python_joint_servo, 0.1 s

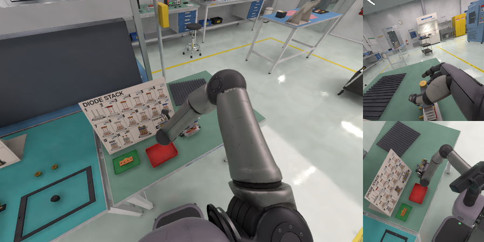R joints 114 13 32 111 61 97 50, 521 -185 174, 86 -28 -43, -30 -95 2, 33, tips 13 8 105, 13 71 105, 5 37 62, -9 34 56. Torso joints 807. Base. Head -18 52. Camera 123 -24 673, 58 -19 -79, -31 -95 0
arm.servo_j([1.998, 0.221, 0.560, 1.932, 1.065, 1.694, 0.866])
arm.gripper.move(0.033)
arm.move_thumb(0.013, 0.008, 0.105)
arm.move_index(0.013, 0.071, 0.105)
arm.move_middle(0.005, 0.037, 0.062)
arm.move_ring(-0.009, 0.034, 0.056)
torso.move(0.807)
base.move(0.000, 0.000, 0.000)
head.move(-0.315, 0.908)

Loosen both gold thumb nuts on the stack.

arm.servo_j([1.938, 0.201, 0.550, 1.899, 1.052, 1.688, 0.900])
arm.gripper.move(0.022)
arm.move_thumb(0.013, 0.021, 0.103)
arm.move_index(0.014, 0.056, 0.103)
arm.move_middle(0.005, 0.037, 0.061)
arm.move_ring(-0.009, 0.034, 0.055)
head.move(-0.314, 0.905)
